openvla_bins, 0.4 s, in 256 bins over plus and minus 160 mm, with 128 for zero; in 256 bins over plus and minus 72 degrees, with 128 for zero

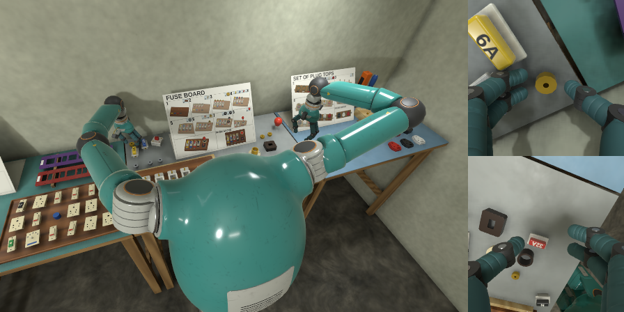R 303 -99 1068, -6 68 73, 68 56 -47, 47, tips 0 -33 145, 12 32 147, -12 32 147. L -502 -66 1171, -4 63 78, -96 -23 14, 40, tips 0 29 145, 12 -28 147, -12 -28 146. Base. Camera 856, 6 -69 -72

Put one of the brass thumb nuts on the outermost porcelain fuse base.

128 128 128 128 128 128 96 128 128 128 128 128 128 128 128 128 127 130 130 128 128 128 69 128 124 128 128 132 128 128 132 128 128 128 128
